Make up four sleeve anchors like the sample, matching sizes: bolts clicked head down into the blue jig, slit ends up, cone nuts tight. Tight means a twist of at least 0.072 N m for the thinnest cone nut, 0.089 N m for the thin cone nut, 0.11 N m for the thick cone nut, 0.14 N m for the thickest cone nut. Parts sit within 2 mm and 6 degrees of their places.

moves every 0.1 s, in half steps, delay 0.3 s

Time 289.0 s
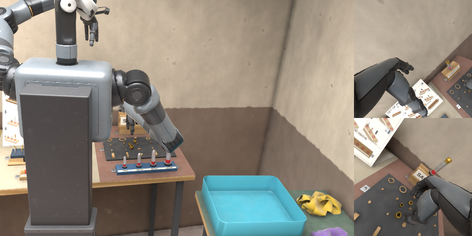C522 R456690668500600499473500596048t517513624i526576625m506578624r487540566e507650567 L408578666501600501513501401096t517513622i529394623m506393625r482393621e340554591

R494538511501538498500t500502500m500499500
R496532509501534498500t500502499i500496499m500498499r500500499
R495526506501528498500t500501500i500499500m500498500r500500501
R498516503501520498500i500499500m500499500r500500501
Rt500505500i500498500m500499500r500500499
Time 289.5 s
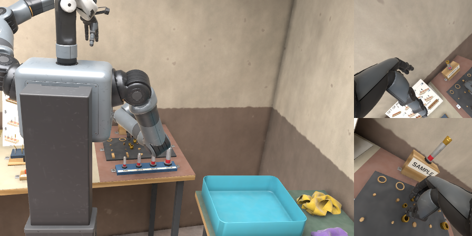C522 R455701672500600500508500600026t517524624i525566625m506568625r487540566e495655566 L408578666501600501513501401096t517513622i529394623m506393625r482393621e340554591

R500502500500502500500t500502500i500501500r500501500
R500500500t500502500i500500499m500499500r500500499
Ri500502500r500500501
R500510500
R500528500
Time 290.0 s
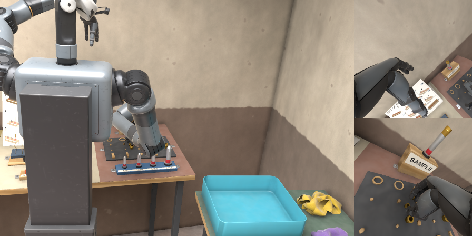C522 R455704673500600500520500598020t517528623i525564625m506565624r487540566e489656567 L408578666501600501513501401096t517513622i529394623m506393625r482393621e340554591

R500536500
R501530498
R501518498
hold
hold
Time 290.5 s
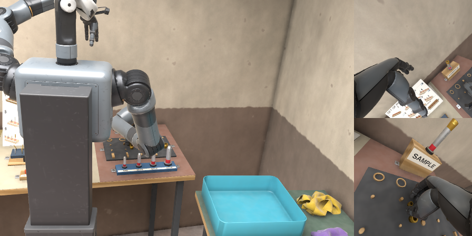C522 R455710673500600500520500598020t517528624i525565625m506565624r487540567e489657567 L408578666501600501513501401096t517513622i529394623m506393625r482393621e340554591

R500500500
Rt500505500i500496500m500496500
hold
Ri500495500m500496500
Rt499504500i500495500m500495500
Rt499504500i500495500
Rt500504500i500495500m500495500
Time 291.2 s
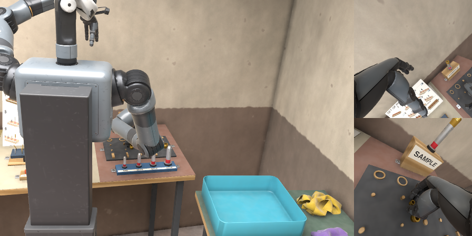C522 R455712673500600500520500598014t517531624i525563625m506562624r487540567e488657567 L408578666501600501513501401096t517513622i529394623m506393625r482393621e340554591

Rt500499500i499495500m500498500
Rt501504499i500498499m500499499r500500499
Rt501507498m500499499r500500497
hold
R500494500i500498499m500498499r500500497
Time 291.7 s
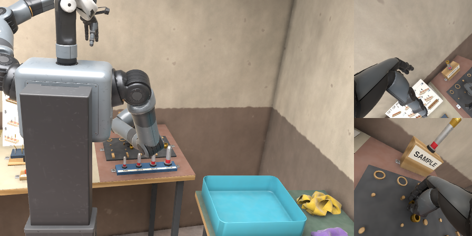C522 R455711673500600500520500598007t517534624i524557625m506557625r487540567e488657567 L408578666501600501513501401096t517513622i529394623m506393625r482393621e340554591

R500488500t500504499i500496499m500497499r500500497
R500478493500494500500
R502468484500484500500r500501498
R503466472500476500500
R503468460500470500500t500505498r500501499e551496471
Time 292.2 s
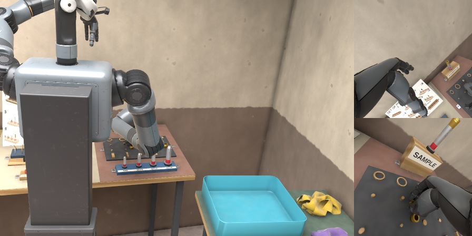C522 R455710673500600500520500598005t517536623i524558625m506557624r487540563e488657567 L408578666501600501513501401096t517513622i529394623m506393625r482393621e340554591

R502472450500466500500
R505476446499464502500t501506498r500500499
R503480445499464502500r500500499
R503482445500464500500r500500498
R503486445498464499500
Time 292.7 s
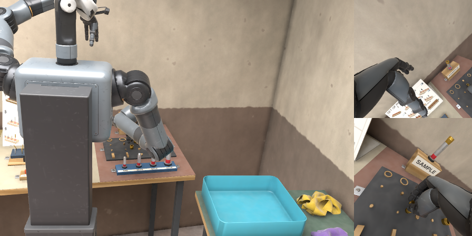C522 R455702664500600501497499600005t516535623i524557625m506557624r487542561e499656560 L408578666501600501513501401096t517513622i529394623m506393625r482393621e340554591

R503488445497464500500
R503488445499464502500
R504488444499466502500
R504488444499466502500
R504490444499464502500
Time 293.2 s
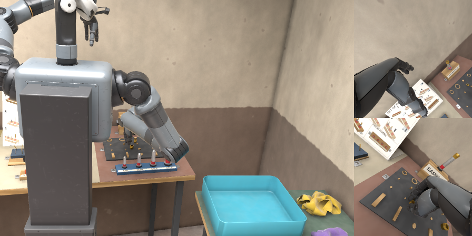C522 R456697649500600500463500593005t517535623i524557625m506557624r487541559e514651551 L408578666501600501513501401096t517513622i529394623m506393625r482393621e340554591

R504492444500464500500
R504492444500464500500
R504492444497464500500
R504492444497466500500
R503494445500466500500
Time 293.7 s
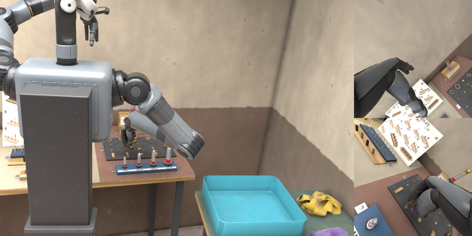C522 R457694633500600501435499576005t517535623i524557625m506557624r487541559e527641544 L408578666501600501513501401096t517513622i529394623m506393625r482393621e340554591

R502496450500464500500
R503498460497466500500
R503500470497470500500
R502500484500480500500
hold
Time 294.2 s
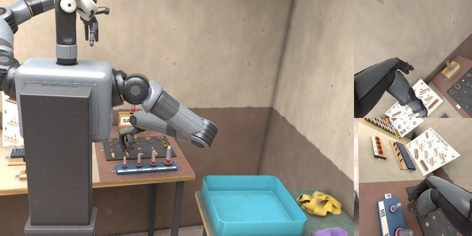C522 R458693618500600501413499550005t517535623i524557625m506557624r487541559e537628541 L408578666501600501513501401096t517513622i529394623m506393625r482393621e340554591

hold
R501500498499500502500
R499504494502500511500
R498508489504500518500
R499510492503500512500
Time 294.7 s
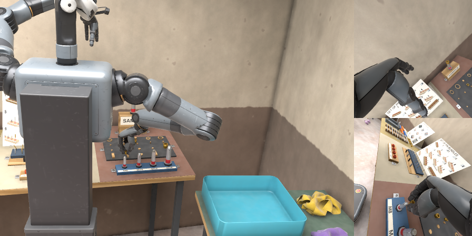C522 R458693614500600501407500536005t517535623i524557625m506557624r487541559e540622544 L408578666501600501513501401096t517513622i529394623m506393625r482393621e340554591

R498510496
R498508499
R500508500500502500500
R500506500500516500500
R498502499500532500500
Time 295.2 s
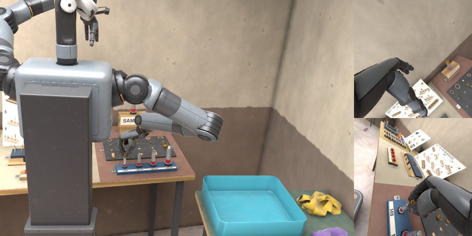C522 R458694612491600502407491536005t517535623i524557625m506557624r487541559e541622541 L408578666501600501513501401096t517513622i529394623m506393625r482393621e340554591

R500500497500538500500
R498500499500538500500
R498500499501540498500
R498500499501538498500
R500496500501522498500
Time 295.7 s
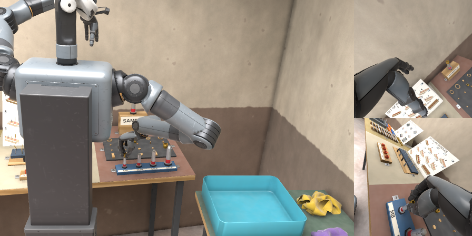C522 R458696612491600504416490553005t517536623i524557625m506557625r487541559e537627533 L408578666501600501513501401096t517513622i529394623m506393625r482393621e340554591

R500494500500508500500
R500494500
Rt500505499i500496499m500496498
hold
hold
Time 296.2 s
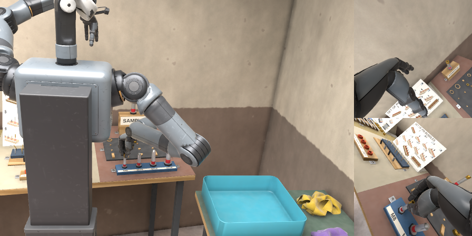C522 R457695612493600506431491572005t517536623i524557625m506558625r487541559e529636521 L408578666501600501513501401096t517513622i529394623m506393625r482393621e340554591

R499500502494500491500t500504499i500497499m500497499
R500502503489500484500t500501500i500499500m500499500
R502502507491500488500t500499500i500501500m500501500
R504502508t500499500i500502500m500502500
R509502512t500498500i500502500m500503500
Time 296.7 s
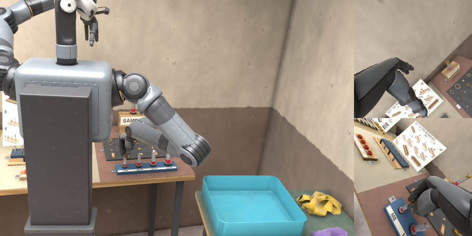C522 R457695612495600504431494572005t516536623i524557625m506557624r487541559e529637522 L408578666501600501513501401096t517513622i529394623m506393625r482393621e340554591

R509502514i500502500
R497500515
R481500509m500501500
R474500488m500501500r500499504
R475500469t501503499
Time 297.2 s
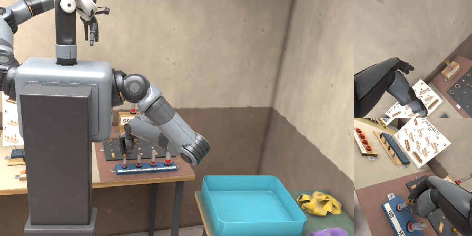C522 R459695615500600500431500572010t516533624i525560625m506560625r487541559e529638527 L408578666501600501513501401096t517513622i529394623m506393625r482393621e340554591

R498498466499500502500t504506499
R527498480t504507499
R540502507t502502500r500500501
R533502529t500499500
R503502532t499499500i500498499m500496499
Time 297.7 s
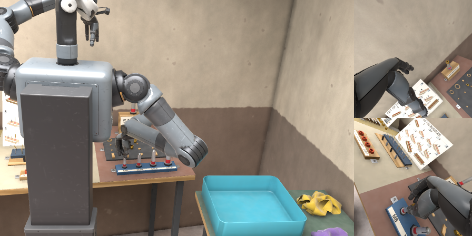C522 R455695612500600500431500572013t516532624i525561625m506561625r487540562e528639525 L408578666501600501512501401096t517513622i529394623m506393625r482393621e340554591

R473502517i500495498m500499500
R462500491r500500501
R468498469r500500502
R496498465t504504499
R527498480t504506499
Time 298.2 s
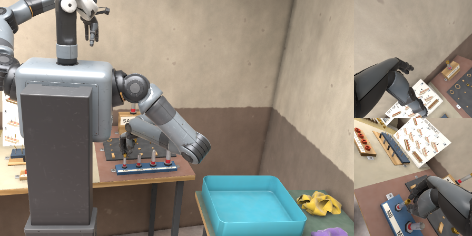C522 R458696616500600500431500572012t516532624i525561625m506560625r487540563e529639529 L408578666500600501513501401096t517513622i529394623m506393625r482393621e340554591

R541500508t501502500r500500501
R533502529m500496498e511492516
R505502534t500499500i500498500m500496498
R473504517i499494499m500499499
R460500490i500498500
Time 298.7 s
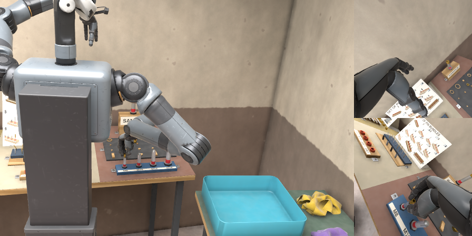C522 R459695611500600500431500572014t517533623i525563625m506564626r487540565e530636525 L407578666501600501513501401096t517513622i529394623m506393625r482393621e340554591

R468498469
R498498466t503505500i500501500
R529498481
R541500508r500500501
R535502531m500496499
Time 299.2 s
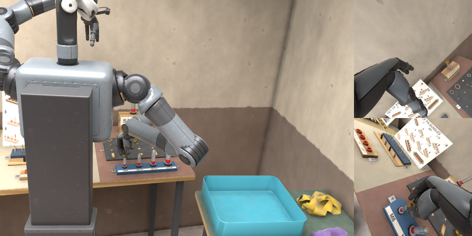C522 R455696613500600500431500572016t515528624i525561625m506560624r487540566e527640526 L408578666500600501512501401096t517513622i529394623m506393625r482393621e341554591

R505502534t500500499m500496499
R471502519t500499500i499494499m500499500
R460500490
R468498469i500499500
R496498465t503504499
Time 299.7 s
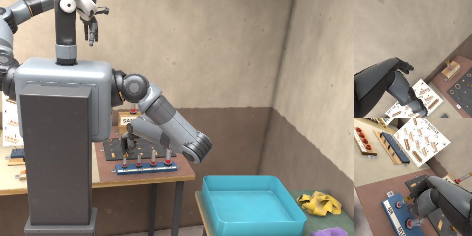C522 R460696615500600500431500572012t517533624i525563625m506561624r487540567e530637528 L408578666501600501513501401096t517513622i529394623m506393625r482393621e340554591

R529498481t503506499
R541502508t501502499
R533504529
R505502534
R474502518
